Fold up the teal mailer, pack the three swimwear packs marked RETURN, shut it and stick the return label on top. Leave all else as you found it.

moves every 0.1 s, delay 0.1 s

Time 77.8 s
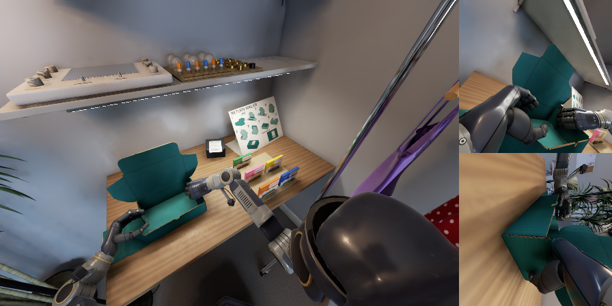C540 R461655360461571559417501444013t514535622i522564625m504562626r488559622l473559609e548635291 L420644319578516560553534422040t519479624i521425625m504425626r488423622l472422609e452639221

Lt483510498r499502499
Rt505522491r500495498 Lr499503499
R500503502503500501500t505521492i499486496m500489495 Lt482510498
R500507501506500504500t505519493i499487496 Lt481511498
R501510501507501505500 Lt480511498
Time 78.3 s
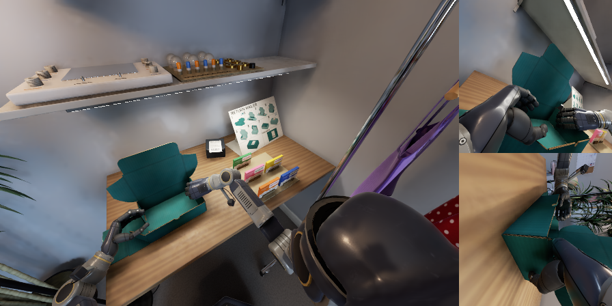C540 R461655360460570560418502443012t514535622i522564625m504562626r488558622l473559609e548635290 L420644319578517560553534422040t519480624i521425625m504425626r488423621l472422609e452639221

R500511501t506518494i499489497m500491496 Lt480511497r499503500
R500512501t507517494 Lt480512497
R500514501i499491497 Lt480512497
R499517501t504517494i499490497m500493498r500497499
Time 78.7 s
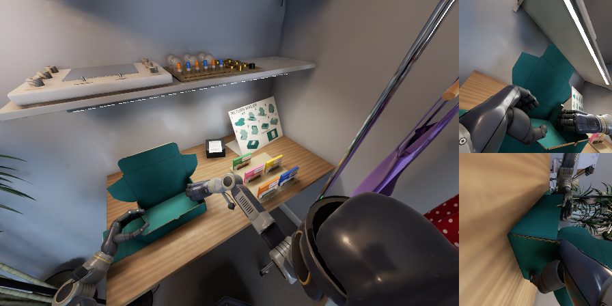C540 R461656361458564564417501445010t513536622i521562625m504560625r487558622l473559609e548637286 L420644320578517560553533422040t517480624i521425625m504425626r487424621l472422609e452639221

R499520501 Lt480513497r500501501
R499522501
R499524501i500494498
R499525501t506516494m501497498 Lt481514497
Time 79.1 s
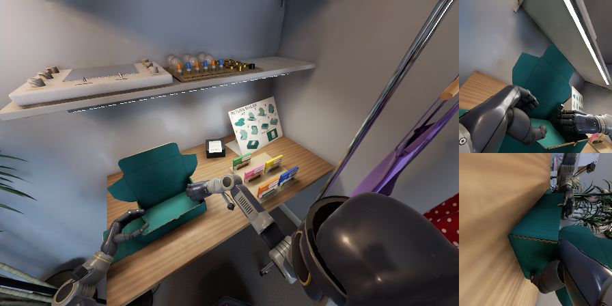C540 R461657361460565564416502446006t511536622i521557623m504557625r487557621l473559609e547637287 L420644320578517560553533422041t516480624i521425625m504425626r487425622l472422609e452639222

Rr501498499
Lt482513497r500500499
R499522501
Rt506516495 Lt483512497
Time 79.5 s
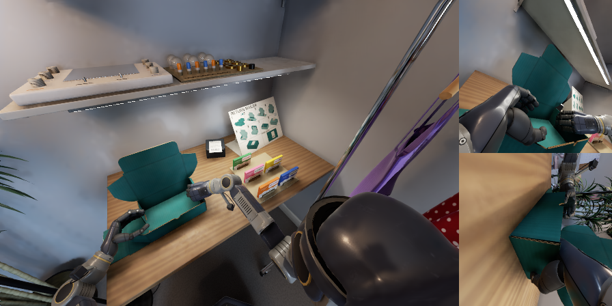C540 R462658362462566564415502447005t511536622i521556623m504557624r488556621l473559609e547637287 L420643320578517560553533422043t515483624i521425625m504425626r487425622l472422609e452639222

Lr500499500
hold
Lt484511497
hold
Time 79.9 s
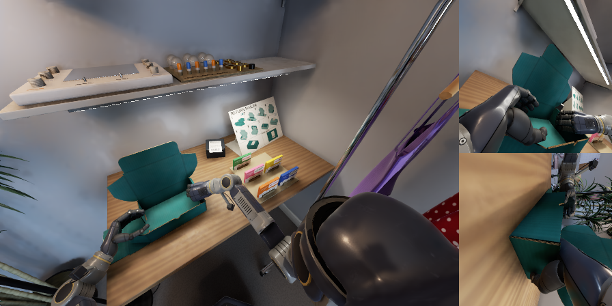C540 R462658362462567564415502447005t510536622i521556623m504557624r488556621l473559609e547637287 L420644320578517560553533422044t516484624i521425625m504425626r488424621l472422609e452639222

hold
Lt496501499
Lt502497501r498498501
L499505504t502502501i500492501m500493500r497490500l500495500
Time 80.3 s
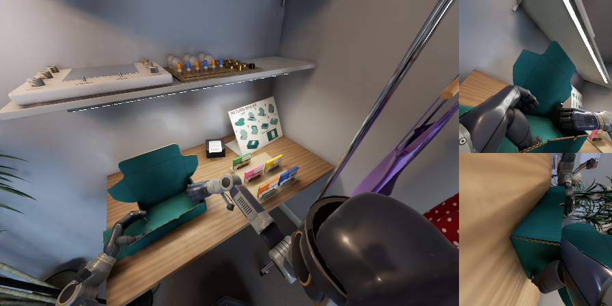C540 R462658361462567564415503447005t510536622i521556623m504557624r488556621l473559609e547637287 L421646319578516560552535422054t500493622i521425625m504425626r490425621l472422609e452639221

R499516502 L499498505499500499500t507506501i500490501m500490500r496486500l501493500
R499511504502495503500 L498487506t506505501i500492500r496485500
R498505505 L494475505498500501500t510500501r496488500
R498500505503495504500t506518494i499494498m500495499l500499500 L491468501498500505500t508496501r497493500l500498500
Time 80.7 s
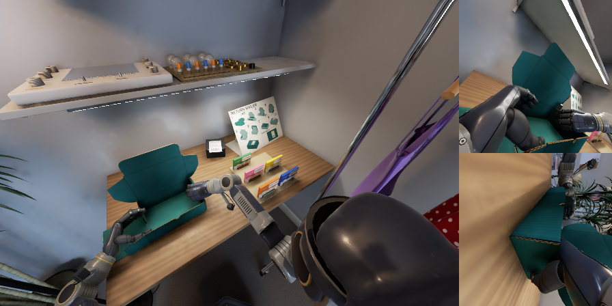C540 R462658361462567564416503446005t511536622i521556623m504557624r488556621l473559609e547636287 L421643319578516560553534422066t506497623i521416626m504416626r487414622l473415609e453639221

R498498503i499493498m500494498l500497500 L490472497498500511500r500501500
Ri499492498m500493498 L491482494498500515500t503497501r502505500l500498500
R498499497501499502500i500491497 L492488492497500517500l500499500
R497500495t505518493m500493497 L493492491497500519500t501499500
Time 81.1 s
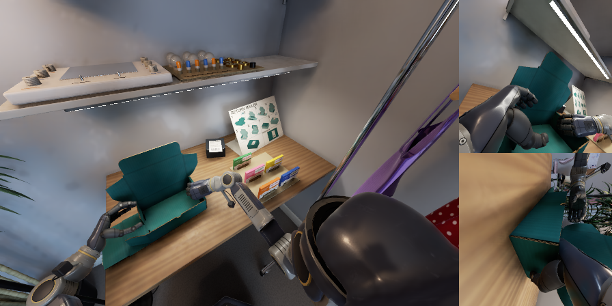C540 R461657361458565563418502443005t512537623i520557624m504557625r488557621l473556609e548636286 L417632317575530559547539421063t514493624i521415625m504415626r486411622l473413609e452639221

R494500494l500498499 L493494492497500519500r501501500
R491500493 L493494493497500518500
R491500493 L493494493497500518500
R493500494 L495495493497501519500
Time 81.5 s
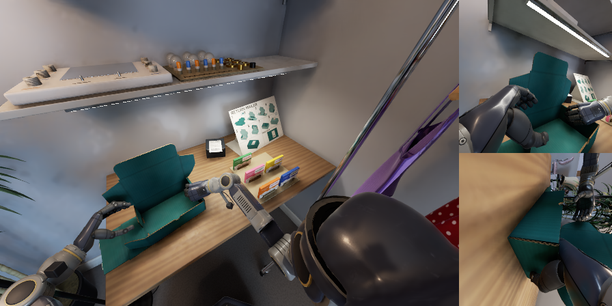C540 R459657359458565563418502443005t511536623i521556624m504556625r488557621l472556609e547636286 L413630314563552558536547419062t515492624i521415625m504415626r488413621l473412609e450639223

R496503496 L495496493497502519500
R499507498 L496497492498503518500
R500509499 L498498493498505518500
R501511499 L499499493498506518500
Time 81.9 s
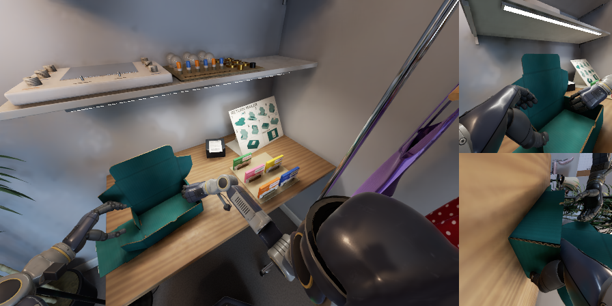C540 R457658358457565563418501443005t511536623i521556624m504556625r488557621l472556609e547636286 L410629311547570554519551416062t515492624i521415625m504415626r488413621l473412609e449638225

R501512499 L500500494499508517500
L501501494499510515500
L502502494499512514500
L504504494499514513500
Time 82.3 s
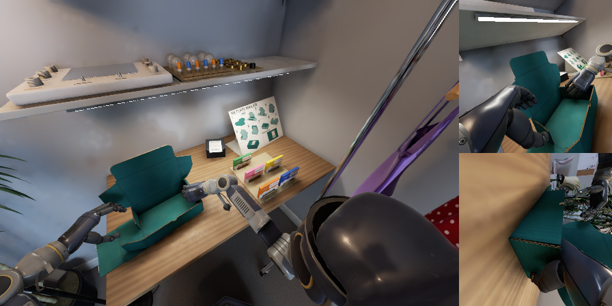C540 R457658359458566563418501443005t510536623i521556624m504556625r488557621l472556609e547636287 L409629309533581548496552415062t515492624i521415625m504415626r488413621l473412609e446637229

L505504494499515512500
L506504494499515511500
L506504494499515511500
L506505493499515511500
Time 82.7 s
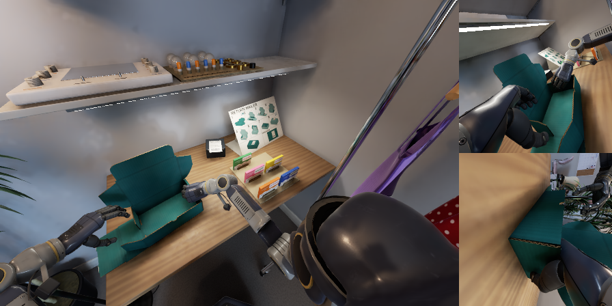C540 R457658359458566563418501443005t510536623i521555624m504556625r488557621l472556609e547636287 L411631305527588540468548418062t515492624i521415625m504415626r488413621l473412609e443636232

L504504495500511507500
hold
L501500500
hold
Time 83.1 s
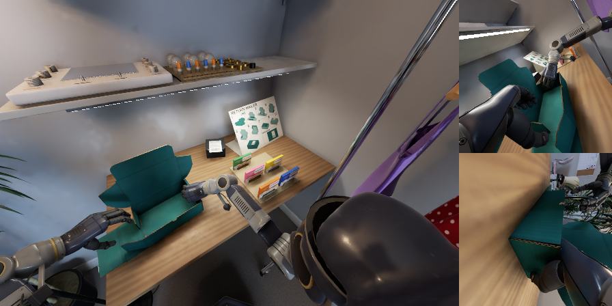C540 R457658359458566563418501443004t510536623i521555624m504556625r488557621l472556609e547636287 L412633303523590536451543424062t515492624i521415625m504415626r488413621l473412609e441635234

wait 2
L501500500
L501499499
hold
L501499500
hold
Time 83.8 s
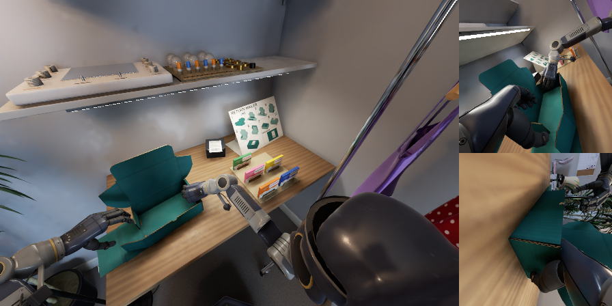C540 R457658359458566563418501443004t510536623i521555624m504556625r488557621l472556609e547636287 L413632303524590536451543424062t515492624i521415625m504415626r488413621l473412609e441635233

hold
R499503503502495502500t507522491i499492497 L502501501499501501500
R498496507502491502500t507525490i499490496m501492497 L503501501
R499495506t507526489i499489496 L504501501500501500500
R501496501502500502500m500491496 L504501500500502500500
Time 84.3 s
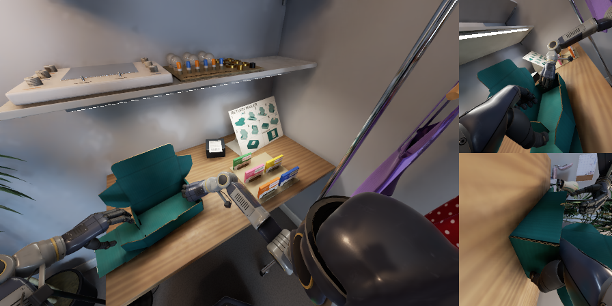C540 R456657360454566560421502438004t512537623i521556624m504556625r488557621l472555609e547635291 L413633303523591535450542424062t515492624i521415625m504415626r488413621l473412609e441635233

R503498495501504501500 L504500498
R504498493501505501500 L504500498500501501500
R504499493500506501500 L504501500500502500500
R503500494500506501500 L504501501500502500500
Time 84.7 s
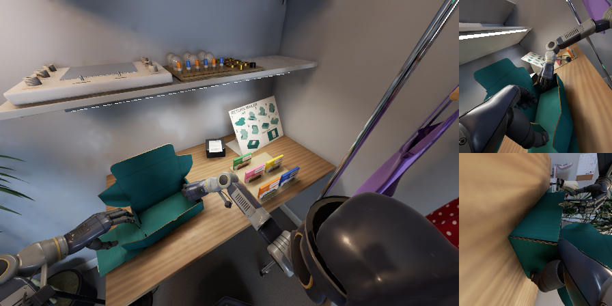C540 R457656359456564562419502441004t511537623i520556624m503556625r488557621l472556609e547636287 L415633303524591534449542425062t515492624i521415625m504415626r488413621l473412609e441635232

R503500495500505500500
R502500496500503500500
R501504498
R501508499
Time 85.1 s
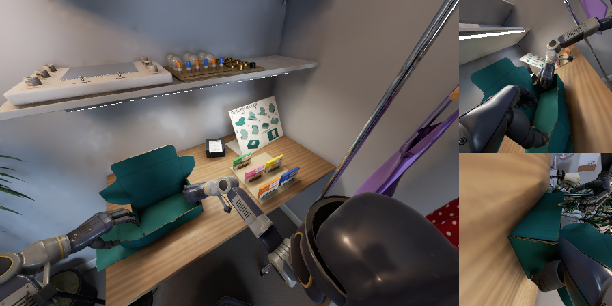C540 R458657357460565565415502447004t511537623i520556624m503556625r488557621l472556609e547637282 L416633303524591534447542426062t515492624i521415625m504415626r488413621l473412609e441635232

R501510499
R501512498t505526489i500488495l500499500
R501511498 L501501500
R501511498t507526489i499489495
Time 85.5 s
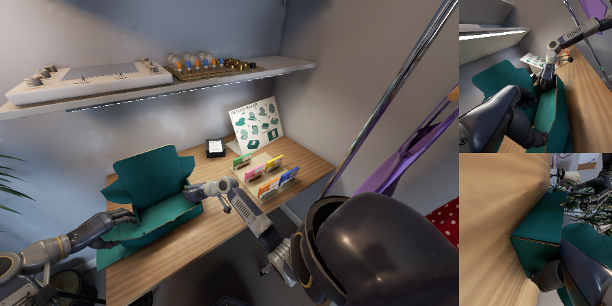C540 R458658358461566565415501447004t511537623i521556624m503556625r488557621l472556609e547637283 L416633303524591534447542426062t515492624i521415625m504415626r488413621l473412609e441635233

hold
hold
L504512500500497500500
L507525500500495500500
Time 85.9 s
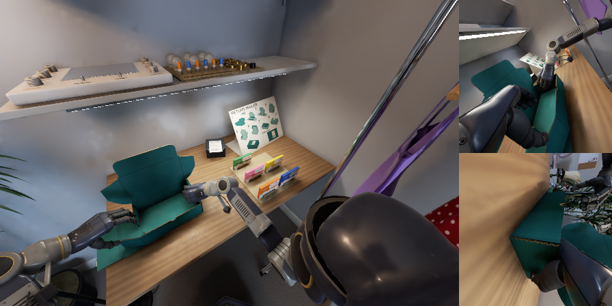C540 R458658358462566564415501448004t510537623i520556624m503556625r488557621l471556609e547637284 L416634304524591534448542426062t515492624i521415625m504415626r488413621l473412609e441635233

L506531500
L501528502
L496517513
L493506524
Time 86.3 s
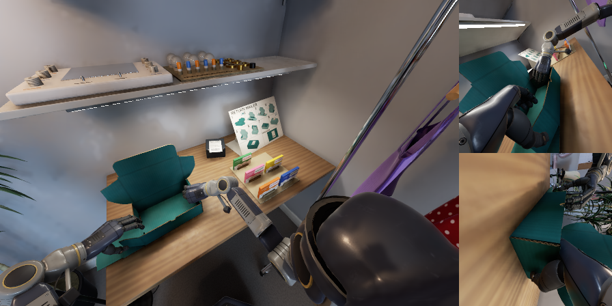C540 R458658358461566564415501448004t510537623i520556624m503556625r488557621l471556609e547637284 L417647304523591535451542424062t515492624i521415625m504415626r488413621l473412609e446638226

L497500530e494493522
L504499530
L513499527
L520500523
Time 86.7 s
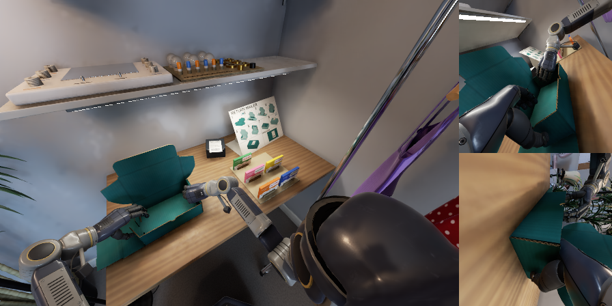C540 R458658358462566564415501448004t510537623i520556624m503556625r488557621l471556609e547637284 L416647315523591535450542424063t515492624i521415625m504415626r488413621l473412609e444635234

L526500516
L529500509
L529500501
L526499496t500498500
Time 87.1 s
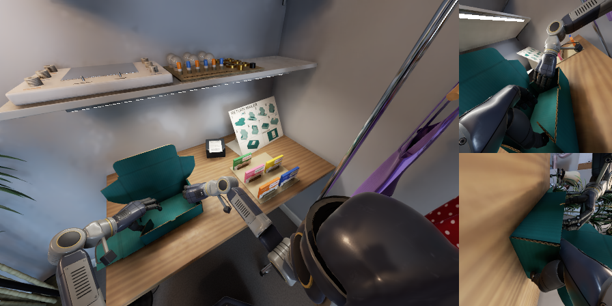C540 R458658358461566564415501447004t510537623i520556624m503556625r488557621l471556609e547637284 L428647323523591535450541424063t515493624i521415625m504415626r488413621l473412609e446636233

L517500495
L507499497
L495492502
L485483506
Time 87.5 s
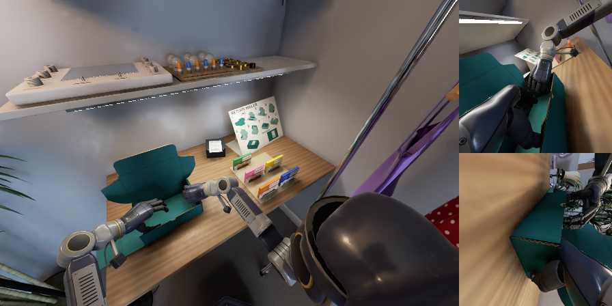C540 R458658358461566564415501447004t510537623i520556624m503556625r488557621l472556609e547637284 L433647321523591535450542424062t514492624i521415625m504415626r488413621l473412609e449638228

L479470506t501499501
L480464503
L488475501t501500500
hold
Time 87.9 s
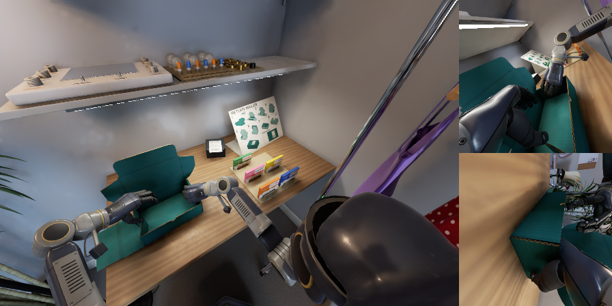C540 R458658358461566564415501447004t510537623i520556624m503556625r488557621l471556609e547637284 L425634323523591535450542424061t515491625i521415625m504415626r488413621l473412609e444634237

L500499500
Lt500501500
hold
hold
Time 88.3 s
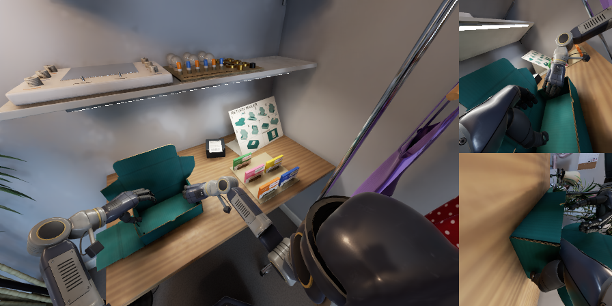C540 R458658358461566564415501447004t510537623i520556624m503556625r488557621l471556609e547637284 L425633323523591535451542424062t515492624i521415625m504415626r488413621l473412609e443633239

hold
hold
R500500500500500500500
hold
hold
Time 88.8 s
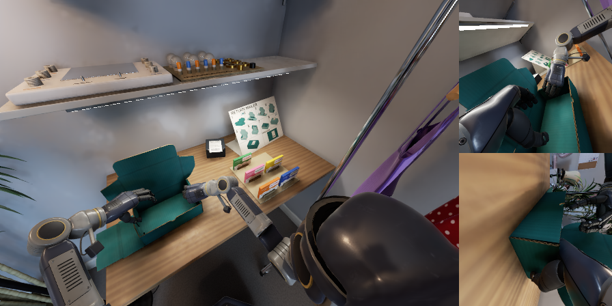C540 R458658358463568563415502448004t511537623i520556624m503556625r488557621l472556609e547637285 L425633323523591535451542424062t515492625i521415625m504415626r488413621l473412609e444633239

L501499498
R501499499500500500500
hold
R500499499
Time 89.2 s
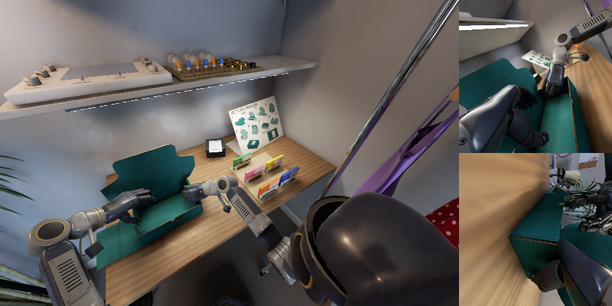C540 R458658357463568564415502448004t511537623i520556624m503556625r488557621l472556609e547637284 L425633323523591535451542424062t515492625i521415625m504415626r488413621l473412609e444634238

hold
hold
R500505498502500502500t503514495i500494498m501496498r500499500 L481500487501496500500
R500510497503499503500t500501500i500500501m500499500r500499500l499500500 L461501476502491499500
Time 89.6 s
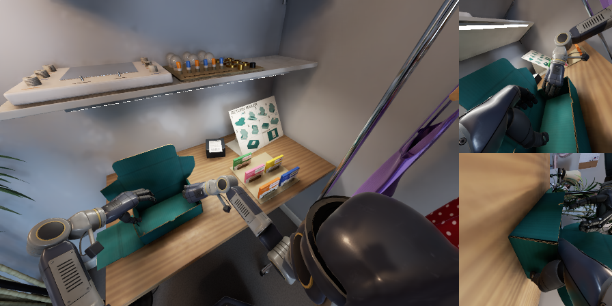C540 R458658357463567564415502448004t511537623i520556624m503556625r488557621l472556609e547637284 L425633323523591535451542424062t515492625i521415625m504415626r488413621l473412609e444633238

R501509497502499502500t500499500i500502500m500502500r500502500l500502500 L453502471503490498500
R500508498t500498500i500503500m499503500r500503500 L454504473503490499500
R501502498t501497500i500504500m500504500r500505500l501504500 L456511476502490499500
R502492498t502493500i500509500m500509500r500509500l500510500 L458517477503490499500
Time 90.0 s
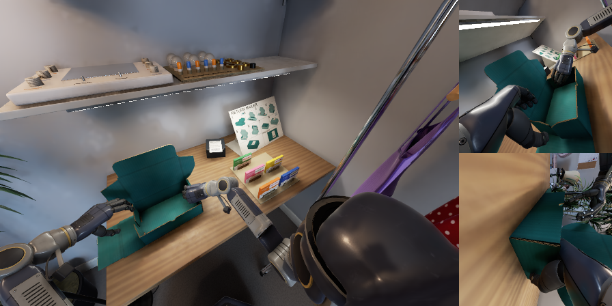C540 R458658358462566564415501448009t510534623i520558624m503558625r488558621l472557609e547637284 L406634312519589542462546419062t515492625i521415625m504415626r488413621l473412609e441635235

R502474499496501501500t504484501i500516501m501512500r500512500l499516500 L460525480503490499500
R503459498489503500500t503487501i501513501m500512500l498515500 L462530482503490499500
R501460496486504498500m500509500r500509500l501511500 L464534483503491500500
R499469495485506498500t501498500m500505500 L468536486503491500500
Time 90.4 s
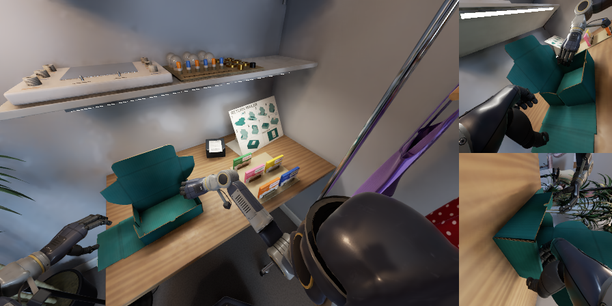C540 R459648356463572559414497449036t514521624i520572625m504570625r488570621l471573609e547635288 L388645304514587548476550417062t515492625i521415625m504415626r488413621l473412609e438635232

R496479496485508499500i500501500 L482538492503494500500
R494487495485509499500 L495537497502497500500
R494492494486510499500 L501522500
R494495494486511499500 L501507500
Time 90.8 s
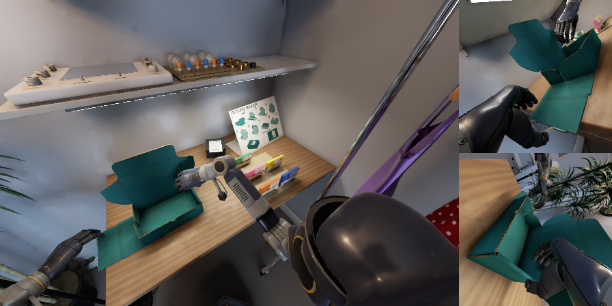C540 R458639354470583547409490459041t514519624i521574625m504575625r488576621l473578609e545632297 L379659300511585552483553417062t515492625i521415625m504415626r488413621l473412609e438636229

R493496493486511499500
R493497493487510498500
R493499494487510498500
R492499494487511499500
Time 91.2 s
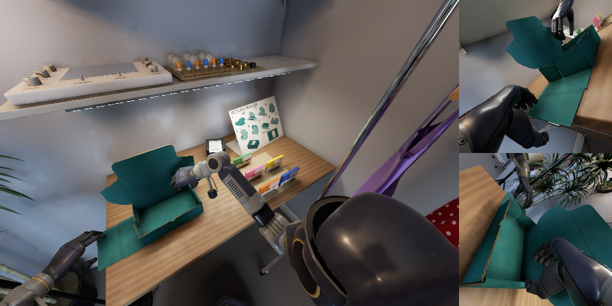C540 R455638351478592532404485477041t514519624i521575625m504575625r488576621l473578609e541630301 L379663300510584553484554417062t515492625i521415625m504415626r488413621l473412609e438636229

R493501493487511499500
R493503493487511498500 L501499499501500500500
R493505494488512498500
R493508495489513498500
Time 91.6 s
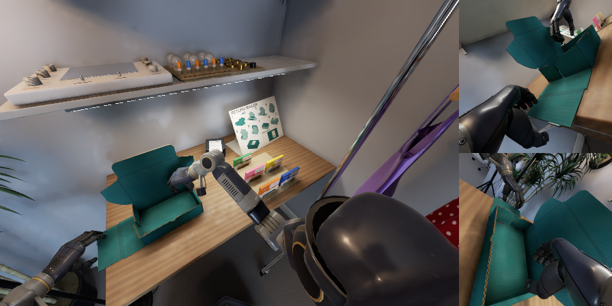C540 R451639347485598514401485498041t514519624i521575625m504575625r488576621l473578609e538629303 L379663300510584553484554417062t515492625i521415625m504415626r488413621l473412609e438636229

R494518495491513496500
R495529495493514494500
R495538496496515493500
R495542497498513492500
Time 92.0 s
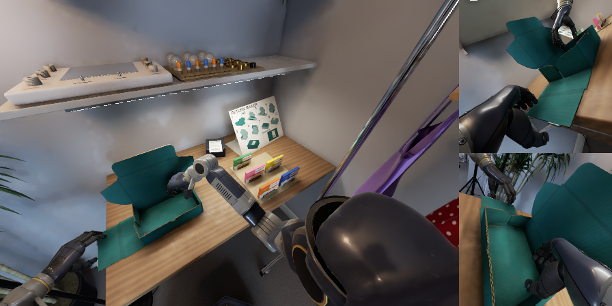C540 R449647345493600502402492520041t514519624i521575625m504575625r488576621l473578609e536629301 L379663300510584553484554418062t515492625i521415625m504415626r488413621l473412609e439636229

R498537498499508494500
R500527499
R501514499500500499500
hold
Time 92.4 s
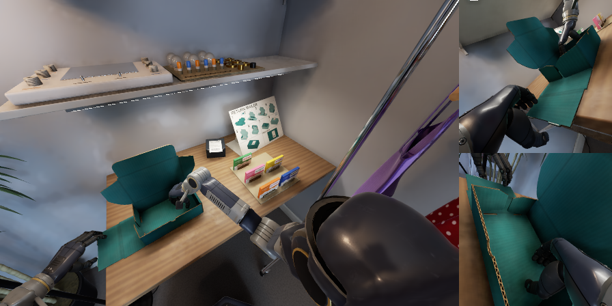C540 R447660345500600500406500533041t514518624i521573625m504574625r488576621l473578609e534631298 L379663300510584553484554418062t515492625i521415625m504415626r488413621l473412609e439636229

R502512499t501500500i500502500
Ri500503501
hold
Ri500504501m501502501
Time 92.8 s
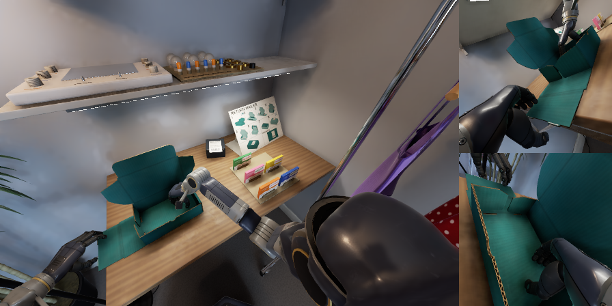C540 R447661346500600500406500533041t515518624i521573625m504574625r488576621l473578609e533631299 L379663301510584553484554418062t515492625i521415625m504415626r488413621l473412609e438636230

R503512499t501501501i500505501 L506499504
R502514500499499498500 L514499509500499500500
Ri500506501m500503501 L517495511
Rt500502500 L514488509500501500500
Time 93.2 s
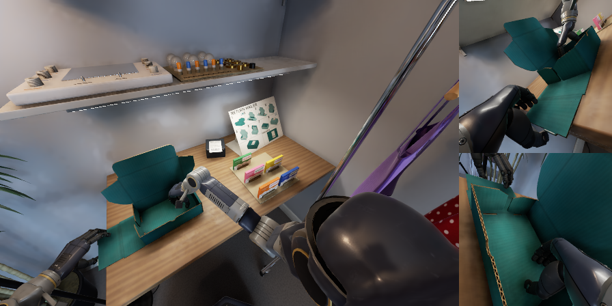C540 R446661346501600500405501532041t515517625i521572625m505574625r488576621l473578609e533631299 L383663303510584553484554417062t515492625i521415625m504415626r488413621l473412609e440637229

Rt500502500i500507501 L510483507499503500500
Ri500508501 L510480507498506500500
R502514499t500503500m499504501 L514479510498508500500t507496501
Ri500509501 L520482513497510500500t508494501e497496512
